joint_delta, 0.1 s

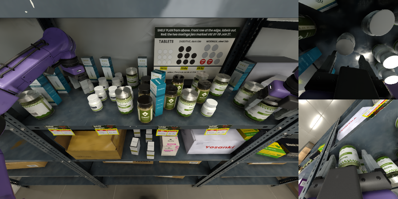R joints 140 85 80 111 -17 -155 -59, 401 -436 1274, 23 -10 -97, 49 87 3, 82. L joints 121 45 81 67 -21 -145 49, 566 348 1267, 1 6 -100, -50 -87 -5, 71. Torso joints 826. Base. Head 0 40. Camera 135 0 1552, 77 0 -64, 0 -100 0

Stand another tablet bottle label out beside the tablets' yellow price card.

R548499470536581461736500 L455440517384462540423500 B500500500
